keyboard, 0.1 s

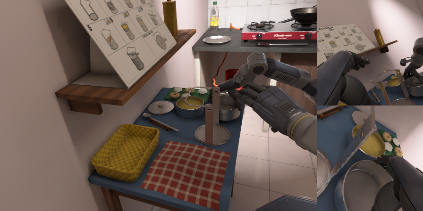R 239 526 865, 0 100 0, -74 0 67, 96, tips 15 -24 117, 22 118 116, 4 118 118, -13 116 116, -28 110 98. L 231 318 491, -5 64 77, 40 72 -57, 96, tips 15 12 123, 21 -106 124, 4 -106 125, -13 -107 122, -28 -104 102. Base. Camera 590, -5 50 87, 99 10 0

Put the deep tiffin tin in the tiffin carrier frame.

R> d1 s1 thumb 0 3 1 middle 0 -1 0
